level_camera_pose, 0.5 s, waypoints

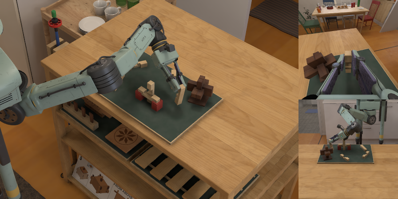R 127 1255 1361, 44 55 -71, -85 0 -53, 19. Base. Camera 1380, 1 70 71, 100 -1 0
R532814590544555429415500447019 B500500500

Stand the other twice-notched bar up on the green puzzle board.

R530817592549541423415500447010
